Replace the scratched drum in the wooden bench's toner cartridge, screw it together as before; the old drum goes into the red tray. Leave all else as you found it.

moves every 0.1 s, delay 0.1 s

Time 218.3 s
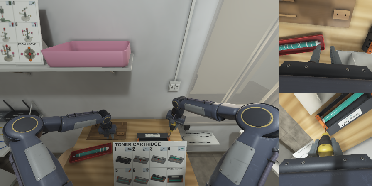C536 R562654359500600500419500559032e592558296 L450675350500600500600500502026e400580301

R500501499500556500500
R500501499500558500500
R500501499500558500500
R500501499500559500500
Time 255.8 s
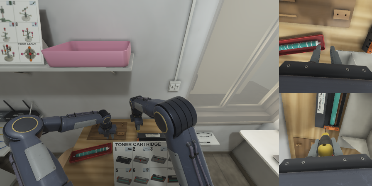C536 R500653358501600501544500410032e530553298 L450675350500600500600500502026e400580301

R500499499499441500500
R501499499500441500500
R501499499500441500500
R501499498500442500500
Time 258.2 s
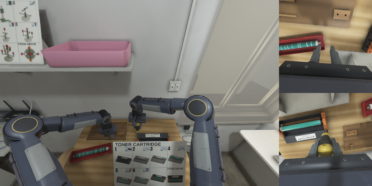C536 R500654358500600499402500522032e559566316 L450675350500600500600500502026e400580301

R500502498500556500500
R500502499500559500500
R500502499500559500500
R500502499500558500500
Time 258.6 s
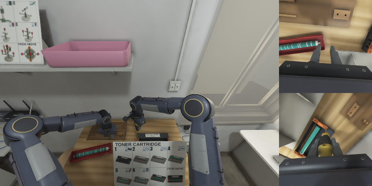C536 R500654358500600500451500587032e554561313 L450675350500600500600500502026e400580301

R500502498500559500500
R500502499500559500500
R500502499500558500500
R500502499500559500500
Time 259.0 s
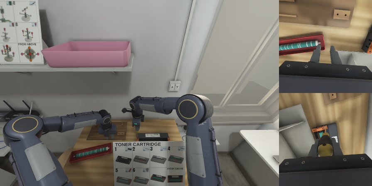C536 R500654358500600500533500594032e548558309 L450675350500600500600500502026e400580301

R500502499500559500500
R500502499500558501500
R500502499501559501500
R500502499501559500500
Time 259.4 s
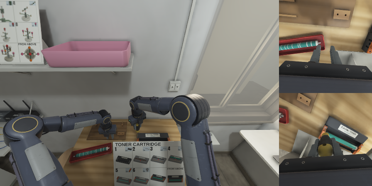C536 R500654358500600500593500536032e541555305 L450675350500600500600500502026e400580301

R500502499500558500500
R500502499501559501500
R501502499501558501500
R500502499501558501500
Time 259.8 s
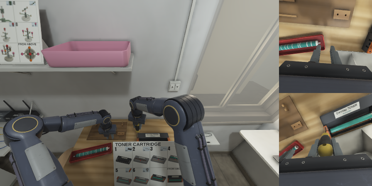C536 R500655358500600500588500453032e534554301 L450675350500600500600500502026e400580301

R500502499501558500500
R500502499501558500500
R501502500501558500500
R501501500501554500500
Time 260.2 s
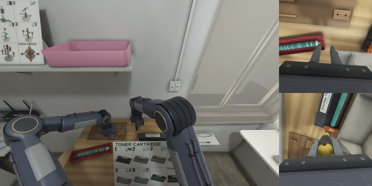C536 R500655358500600500522499402032e526554297 L450675350500600500600500502026e400580301

R501498499501531500500
R501494499501505500500
R501493499501475501500
R501496499500454501500
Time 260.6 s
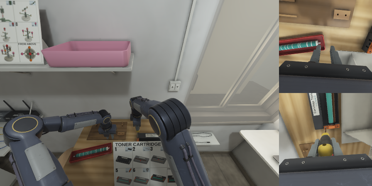C536 R500653358500600500512500401032e526553296 L450675350500600500600500502026e400580301

R501499499500445500500
R500499500500443500500
R500499499500443500500
R501499499500443500500
